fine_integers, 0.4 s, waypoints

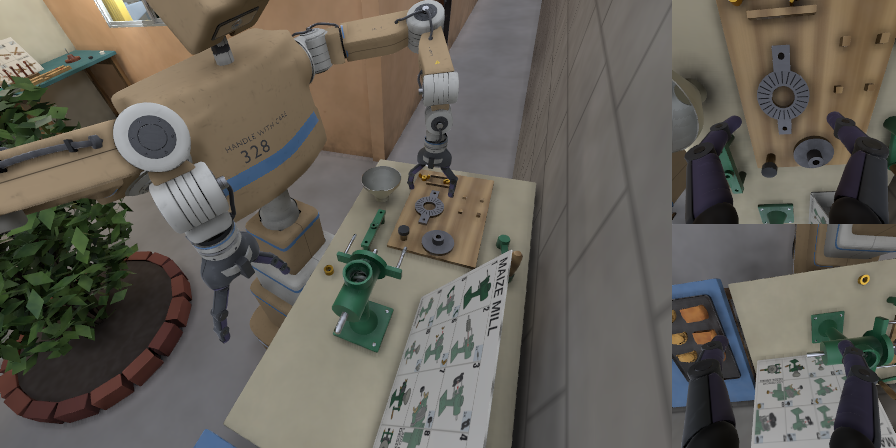R 329 -319 299, 0 0 -100, 0 100 0, 126, tips 0 -74 146, 0 74 147. L 389 287 97, 0 -1 -100, 99 15 0, 102, tips 0 59 146, 0 -59 146. Base. Camera 656 -426 754, -49 50 -72, 81 58 -14
32889,-31863,29878,-2,-31401,3,12610,0,-7443,14610,0,7367,14672,38867,28660,9707,20424,23754,-167,10157,0,5923,14625,0,-5894,14649,0,0,0

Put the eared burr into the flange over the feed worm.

32885,-31905,29855,-1,-31407,9,12610,0,-7436,14613,0,7360,14675,38666,29007,2404,20447,23821,-23,10123,0,5939,14621,0,-5857,14685,6,6,1
